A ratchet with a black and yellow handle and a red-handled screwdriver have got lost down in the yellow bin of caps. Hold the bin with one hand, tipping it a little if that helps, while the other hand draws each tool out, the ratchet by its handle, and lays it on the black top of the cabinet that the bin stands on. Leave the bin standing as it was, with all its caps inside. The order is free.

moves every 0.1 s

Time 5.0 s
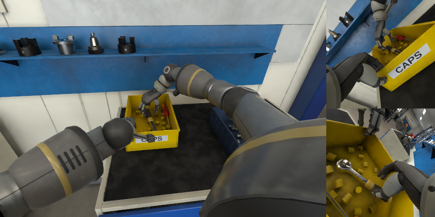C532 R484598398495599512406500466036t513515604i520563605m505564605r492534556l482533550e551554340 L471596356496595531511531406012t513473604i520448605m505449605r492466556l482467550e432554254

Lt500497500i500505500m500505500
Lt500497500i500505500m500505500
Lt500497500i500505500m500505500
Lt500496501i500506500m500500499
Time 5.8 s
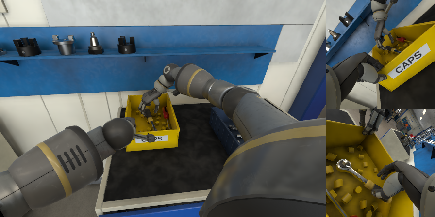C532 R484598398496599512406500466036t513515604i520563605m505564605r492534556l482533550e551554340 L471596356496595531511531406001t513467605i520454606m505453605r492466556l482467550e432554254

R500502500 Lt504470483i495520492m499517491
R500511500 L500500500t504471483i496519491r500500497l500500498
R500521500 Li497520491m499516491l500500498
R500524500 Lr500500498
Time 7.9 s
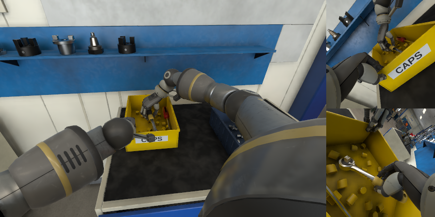C532 R484603396496599512406500467016t512525604i520554605m505554605r492534552l483533547e554555339 L471596356496595531511531406000t512467604i520456606m504456605r491464547l482465542e432554254

R503458491498500499500t504529487i497482493m500487494r500500498l500500498e511481501
R502457495496500499500t504527488m500490496r500500498l500500498
R500457498496500499500
R500457500496500499500t504524490i499484494m500493497r500501498l500501499
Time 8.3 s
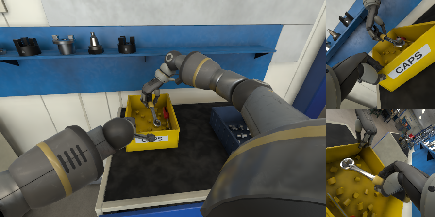C532 R486583393497600509406500467012t512527604i518554605m504549604r492534549l482533544e557548340 L471596356496595531511531406000t512467604i520456606m504456605r491464547l482465542e432554254

R500459500495500498500t503521492i499485495m501495498
R499464500496500498500t503519493i499487496m501496498l500501499
R499478500t503517494i499489497m500498499r500501499l500501499
R500492500499500500500t503516495i499490497m500499499
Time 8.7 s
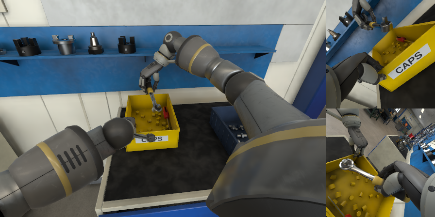C532 R486569393499600504406500467012t512527604i520553605m505549604r492535548l482534543e552545342 L471596356496595531511531406000t512467604i520456606m504456605r491464547l482465542e432554254

R501499500499500500500t502514496
Rt502513496i499490497m500499500r499501499l500501500
R502500499t502512496i499491497m500499500
R510499494499501500500m500499500
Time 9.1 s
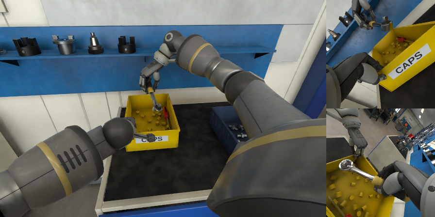C532 R486569393499600504406500467013t512526604i520553605m505550604r491536547l482535543e552545342 L471596356496595531511531406000t512467604i520456606m504456605r491464547l482465542e432554254

R521498488499503500500m500500499
R532497482500505500500t503514496m500499499
R538497478500506500500t503515495i498490497
R542497476499506500500t503518494i498489496m500497499
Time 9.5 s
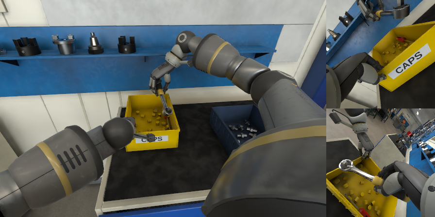C532 R498568386499600504404500473013t512526604i520553605m505550604r491536547l482535543e569541336 L471596356496595531511531406000t512467604i520456606m504456605r491464547l482465542e432554254

R543497476499506500500
R543497475499507500500t503519494i498487496m500496499e547465467
R543497475500507500500t503518494m500497499
R543497475500506500500
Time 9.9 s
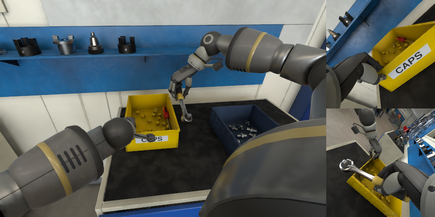C532 R516567376499600504401500483012t512527604i520553606m505550604r491536547l482535543e590527322 L471596356496595531511531406000t512467604i520456606m504456605r491464547l482465542e432554254

R543499476499506500500t503515495i499489497m500499500
R539509478499506500500t503513496i499491497
R534521481499505500500t503511497m500501500
R521534488t502509497i499492497m500501500
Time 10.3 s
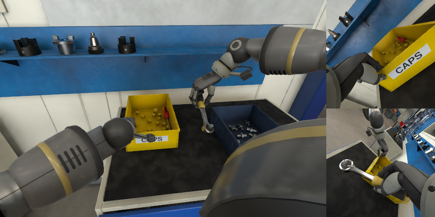C532 R533571366500600504400500491013t513526604i520553606m505550605r491536547l482535543e601518307 L471596356496595531511531406000t512467604i520456606m504456605r491464547l482465542e432554254

R509543495499501500500t502508498i499493498
R502548499m500501500
R501546500t503511497i498492498m500497499
R500541501t503512496i498491497m500496498
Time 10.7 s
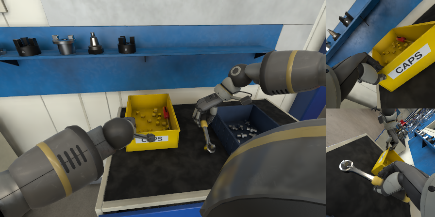C532 R536591365499600503400500492014t513525605i520553606m505551605r491536547l482535543e601521308 L471596356496595531511531406000t512467604i520456606m504456605r491464547l482465542e432554254

R499535503i499491497
R499529505t502511497m500498499
R500524507t502513496i499490497m499497499
R500521506t502515495
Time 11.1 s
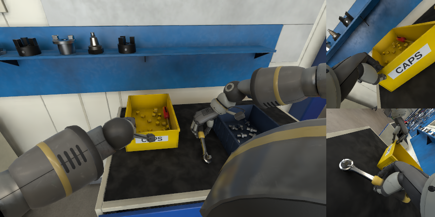C532 R535604367499600503400500492013t513526604i520553606m505550604r491536547l482535543e598525313 L471596356496595531511531406000t512467604i520456606m504456605r491464547l482465542e432554254

R500519504
R500515503i498490497m500497499
R500513501501500500500t501508498i499493498m500498499
R500508500t500501500i500499500m500499500
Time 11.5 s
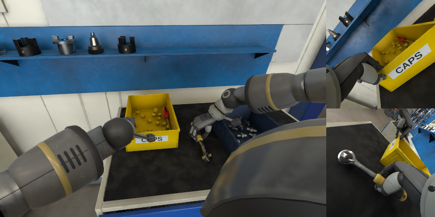C532 R536611368500600503400500492006t513531603i519549605m505548604r491536547l482535543e596528316 L471596356496595531511531406000t512467604i520456606m504456605r491464547l482465542e432554254

Rt500498500i501502500m500501500
Rt500498500i500503500m500502500
Rt500498500m500502500
Rt500498500i500502500m500502500
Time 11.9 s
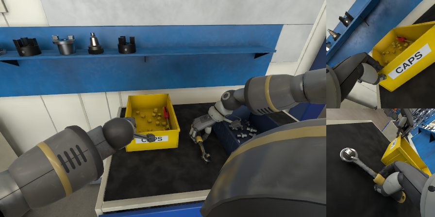C532 R535612368499600504400500492011t513528603i520553605m505550604r491536547l482535543e596528316 L471596356496595531511531406000t512467604i520456606m504456605r491464547l482465542e432554254

Rt500496500i500503500m500503500
Rt500493500i500507500m500508500r500499502l500499502
Rt500493501i500508500m500509500r500499503
Rt499494501i500504500m500508500r501497504l501498504
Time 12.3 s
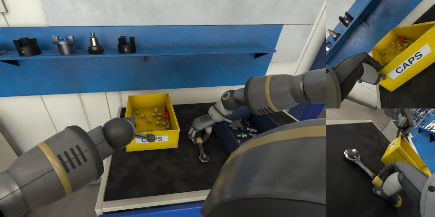C532 R535612368499600504400500492025t513521604i520560605m505558604r491535549l481534544e596528316 L471596356496595531511531406000t512467604i520456606m504456605r491464547l482465542e432554254

R500498500m500503501r500499505l500500503
R500487500t500495500i500503500m500503500l500500503
R500473500t500497500i500501500m500501500r500501503l500500502
R500460500t500495500i500504500m500504500r500500502
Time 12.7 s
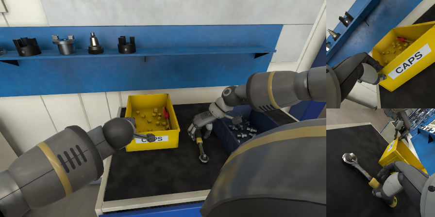C532 R535606368499600504400500493034t513516604i520563605m505563605r491534553l481534548e597526315 L471596356496595531511531406000t512467604i520456606m504456605r491464547l482465542e432554254

R499451501t500493500i500507500m500507500
R496449505t500490500i500510500m500509500r500500501l501500501
R490453511501501500500t500489500i500511500m500510500r500500501
R479468522504503501500t500488500i500511500m500511500
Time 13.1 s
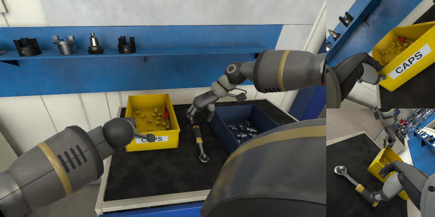C532 R533586371500600505400500493054t512506604i520573605m505572605r491534555l482534549e599522311 L471596356496595531511531406000t512467604i520456606m504456605r491464547l482465542e432554254

R469484532506504502500t500489500i500510500m500511500l500499501
R464496538506504502500t500489499i500508500m500511500
R463500539507505502500t500494499
R463502538507505502500t500497500i500504500
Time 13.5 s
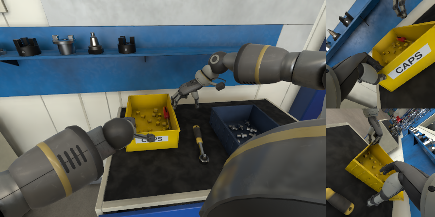C532 R519582386498599513400498499080t512493604i520584605m505586605r492534555l482533550e590528322 L471596356496595531511531406000t512467604i520456606m504456605r491464547l482465542e432554254

R463502538507504502500
R463502538507504502500
R464502538507505502500
R464502538507505502500 Lt503470484m499514492
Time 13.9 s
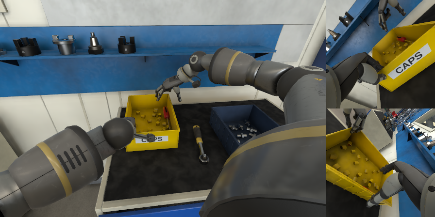C532 R503582402496597523400494505081t512492604i520587605m505587605r492534555l482533550e576539333 L471596356496595531511531406000t512467604i520456606m504456605r491464547l482465542e432554254

R464502537507504502500e459517519
R468501532507504502500
R475500525506503501500
R487501514
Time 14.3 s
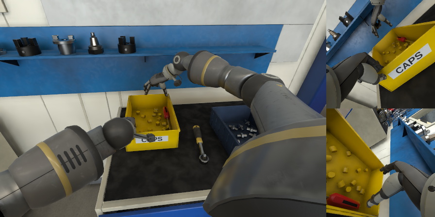C532 R490583416495595531401491510081t512492604i520587605m505587605r492534555l482533550e560545339 L471596356496595531511531406000t512467604i520456606m507456605r491464547l482465542e432554254

R496500505
hold
hold
hold
Rr500500501
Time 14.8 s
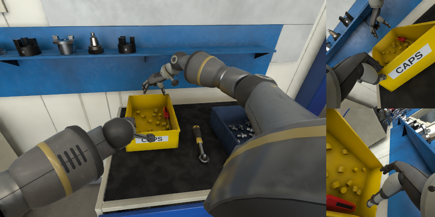C532 R488583417495594532401491510081t512492604i520587605m505587605r492534555l482533550e558546340 L471596356496595531511531406000t512467604i520456606m507456605r491464547l482465542e432554254

Rt500499500i499501500m500501501r500498510l501499503
Rt500498499i498502499m499502500r499506531l501500521
Rm498502500r497535544l498520538
R500500500r498557533l493550532
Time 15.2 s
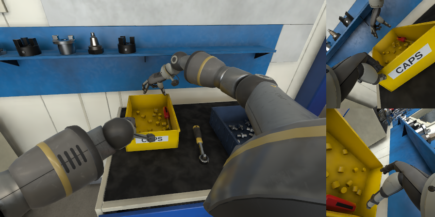C532 R488583417495594532401491511081t512490603i518586605m504588605r491534579l483530565e558546340 L471596356496595531511531406000t512467604i520456606m507456605r491464547l482465542e432554254

Rm499501500l494552513
Rm500501500r501521500l497531498
Rr500508498l500511496
R500501498t500502501i500501500m500498500r500501499
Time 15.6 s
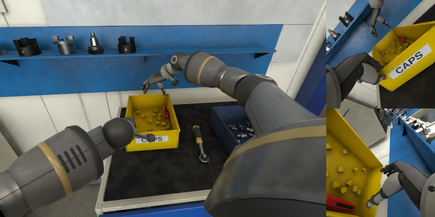C532 R489583417495594532401491511081t512491604i518586605m503589605r490587603l477584588e558546340 L471596356496595531511531406000t512467604i520456606m507456605r491464547l482465542e432554254

R504505484l500502499 Lt504470483
R508511469501500500500
R510519462
R509528464
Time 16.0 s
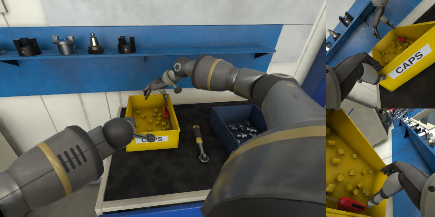C532 R491588407495594534401491511081t512492604i518587605m503587605r490587602l477586587e570543336 L471596356496595531511531406000t513467604i520456606m507456605r491464547l482465542e432554254

R508538478500500501500
R507544492
R505539500
R502527500
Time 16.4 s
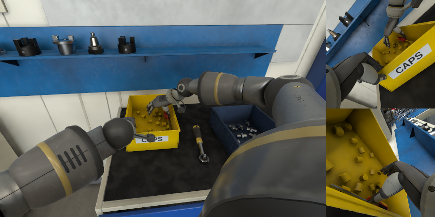C532 R494604401494594534401490511081t512492604i518587605m503587605r490587602l477586587e574544334 L471596356496595531511531406000t513467604i520456606m507456605r491464547l482465542e432554254

R499512500
R495504500
R492500500
R492500499 Lt504470483i495517492m497515491
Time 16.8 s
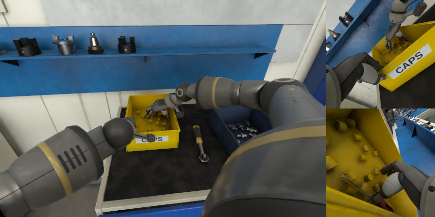C532 R492608401494594534401490511081t512492604i518587605m503587605r490587602l477586587e572546334 L471596356496595531511531406000t513467604i520456606m507456605r491464547l482465542e432554254

R493499499
R495499499
R498492500
R502486503
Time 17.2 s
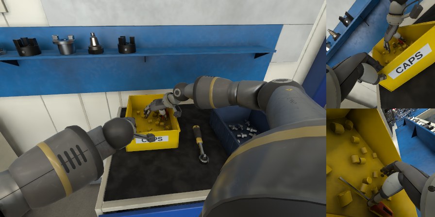C532 R490606401494594534401490510081t512492604i518587605m503587605r490587602l477586587e571546335 L471596356496595531511531406000t513467604i521456606m505456605r491464547l482465542e432554254

R503487519
R503493535
R502501538
R503505532e473510509
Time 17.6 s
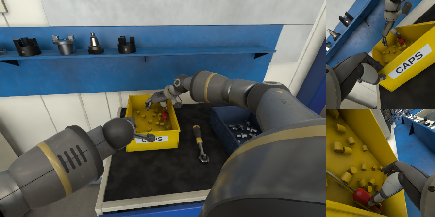C532 R492603412494594533401490510081t512492604i518587605m503587605r490587602l477586587e564550337 L471596356496595531511531406000t513467604i521456606m505456605r491464547l482465542e432554254

R503507519
R501508507
R501507500
Rt501500500
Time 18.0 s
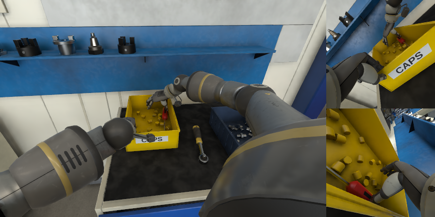C532 R492605417494594534401490511081t511492604i518587605m503587605r490587602l477586587e559552339 L471596356496595531511531406000t513467604i521456606m505456605r491464547l482465542e432554254

Rt501503501i500499500m500498500r500498500l500499501
Rt502507501i500496500m500495500r500495500l500496502
R500505500i500496500m500495500r500495500
Ri500495500m500495500r500495500
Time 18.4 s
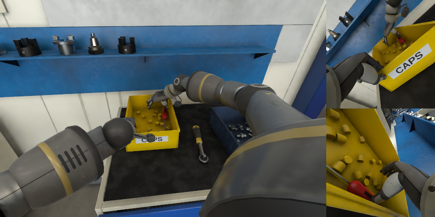C532 R492605417495594534401491511077t511493604i518583605m503583605r490583602l477583588e559552339 L471596356496595531511531406000t513467604i521456606m505456605r491464547l482465542e432554254

Rt502507501i500496500m500495500r500496500l500499501
Rt502511502i500496501m500498500l500497501
Rt502524502i500490501m500495500
Rt503535499i500485500m500492500
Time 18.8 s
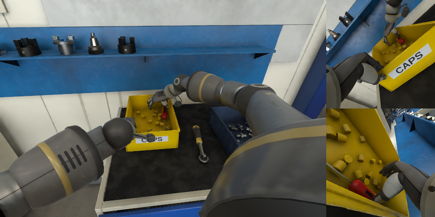C532 R492605417495594534401491511070t510496604i518578606m503579605r490579602l477579590e559552339 L471596356496595531511531406000t513467604i521456606m505456605r491464547l482465542e432554254

Rt504531498i500487500
Rt504488499i500509499m500503500
Rt504473500
Rt504469499i500511499
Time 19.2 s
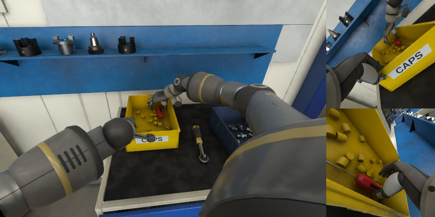C532 R492606417495594534401491511056t511508605i518575606m503577605r490579602l477577591e559552339 L471596356496595530511531406000t513467604i521456606m505456605r491464547l482465542e432554254

hold
Rt500498500
R501499500t499505501
R503496499t499507501
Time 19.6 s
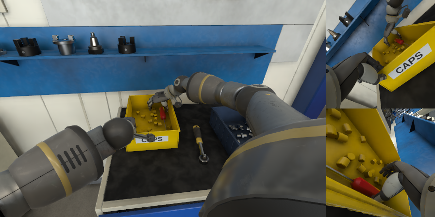C532 R492606417494594534401490511070t513495604i518578605m503578605r490579602l477577591e560552338 L471596356496595531511531406000t513467604i521456606m505456605r491464547l482465542e432554254

R505493499t499503500i500498500m500498500r500498500l500498501
R505493499t499504500i500495500m500495500r500494500l500495501
R504495499t500507500i500492500m500492500r500491500l500492500
R503498499t500510500i500490500m500490500r500490500l500491500
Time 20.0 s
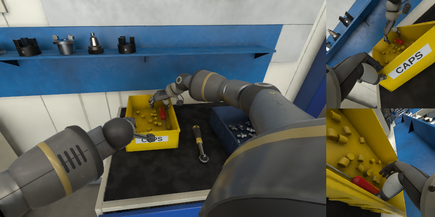C532 R494604417494594534401490511059t513502604i518573605m503573605r490573602l477571592e562550338 L471596356496595531511531406000t513467604i521456606m505456605r491464547l482465542e432554254

R503500499t500511500i500489500m500489500r500490500l500497500 Lt505470483i494518491m499514491
R503500500t500511500i500495500m500495500r500495500l500497500
R503500500t500504500i500496500m500496500r500496500
R503500500t500503500
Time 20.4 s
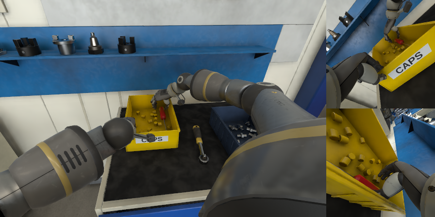C532 R495603417494594534401490511039t513513605i518564605m503564605r490565602l477566592e563550338 L471596356496595531511531406000t513467604i520456606m505456605r491464547l482465542e432554254

R503499499t500502500i500497500
Rt501512498i500493499m500496499
Rt500501500i500501500m500500499
Ri500502500m500501500
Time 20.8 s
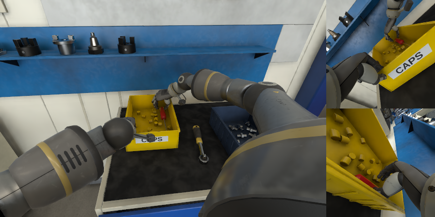C532 R496603416494594534401490511027t513521604i518559605m503561605r490563602l477565592e563550338 L471596356496595531511531406000t513467604i520456606m505456605r491464547l482465542e432554254

hold
Rt499496500i500502500m500502500r500501500l500501500
R500500500500498500500t500493500i500505500m500505500r500504500l500504500
R499500500500496500500t500488500i500508500m500508500r500508500l500508500
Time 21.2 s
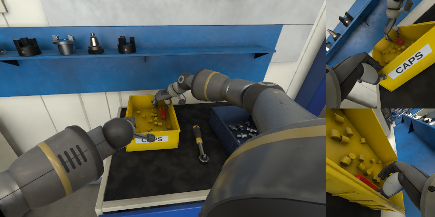C532 R496603416494594534401490509037t513515604i518564605m503564605r490565602l477566592e563550338 L471596356496595531511531406000t513467604i520456606m505456605r491464547l482465542e432554254

R499500500501495500500t500485499i500510500m500510500r500510500l500509500
R498500500501494500500t499485499i500509500m500509500r500509500
R498501500500493500500t499488499
R499503500500494500500t499492499l500502499
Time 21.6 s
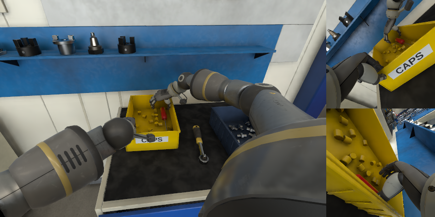C532 R495603416492594534400490502061t513501604i518574605m503575605r490575602l477575592e561551338 L471596356496595531511531406000t513467604i520456606m505456605r491464547l482465542e432554254

R500507500t499496499
R501509500500499500500t499498499
R501509500t499500500
R501507500t500501500
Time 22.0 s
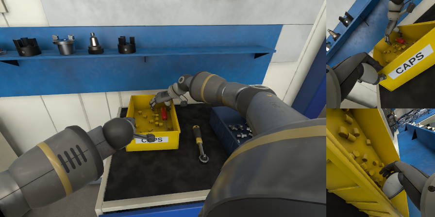C532 R495606416490594534400491498066t512497604i518576605m503576605r490576602l477574592e560553338 L471596356496595531511531406000t513467604i520456606m505456605r491464547l482465542e432554254

R500504500t500502500
Rt501503500
Rt501504500
Rt501503501i500498500m500498500r500498500l499500500
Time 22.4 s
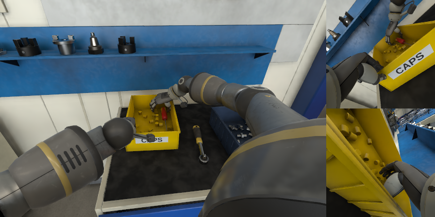C532 R495607416490594534400491498063t512501604i518576605m503576605r490576602l477574592e560553338 L471596356496595531511531406000t513467604i520457606m505456605r491464547l482465542e432554254

Rt500506501i500495500m500495500r500495500l499496500
Rt500506500i500495500l500497500
Rt500505500i500495500m500495500r500495500l500499499
Rt500505500i500495500m500495500r500495500l499502498
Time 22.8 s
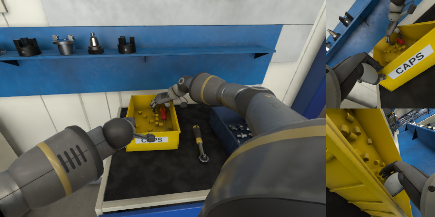C532 R495607416490594534400491498053t513506604i518571605m503572605r490572602l478569593e560553338 L471596356496595531511531406000t513467604i520457606m505456605r491464547l482465542e432554254

Rt500505500i500495500m500495500r500495500
Rt500505500i500497500r500497500l499505499
Rt500504500i500498500m500499500l500502500
Rt501513498i500493499m500497499
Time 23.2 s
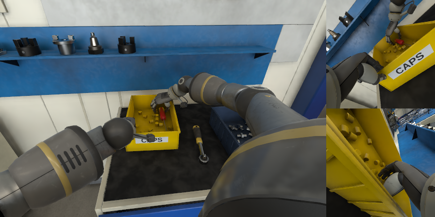C532 R495607416490594534400491498042t513512604i518566605m503566605r490566602l476573592e560553338 L471596356496595531511531406000t513467604i520457606m505456605r491464547l482465542e432554254

Rt501521496i500489498m500494499l501500500
Rt500498500i500502500m500500501l500496499
R497501499
R495501499t499488502i500507501
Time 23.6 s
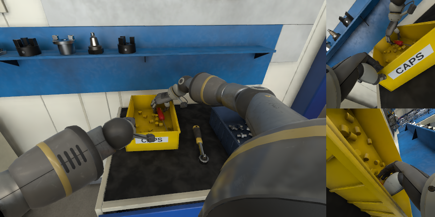C532 R495607416490594534400491498035t513517604i518564605m503565605r490566602l477568592e559553338 L471596356496595531511531406000t513467604i520457606m505456605r491464547l482465542e432554254

R495498499t499495501i500502501m500501500
R498494500t500499500
R500492500i500499500
R501493500
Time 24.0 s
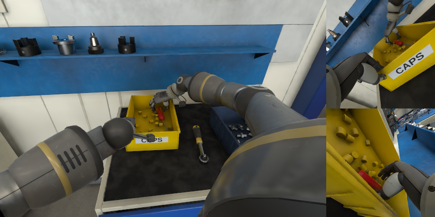C532 R494606416490594534400491498041t513513604i518566606m503566605r490566602l477568591e559553338 L471596356496595531511531406000t512467604i520457606m505456605r491464547l482465542e432554254

hold
hold
hold
R501500499499496498500t500503500i500496500m500496500r500496500l500496500
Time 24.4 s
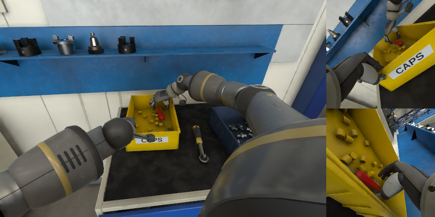C532 R494605416490594534400491498040t513513604i518565606m503566605r490566602l477568591e560552338 L471596356496595531511531406000t512467604i520457606m505456605r491464547l482465542e432554254

R503500498498493496500i500498500m500499500r500495500
R503500498497492495500t501512498i500494499m500497499
R503500498496491495500t500502500i500498500m500498500
R503501498497491495500t500503500i500497500m500498500
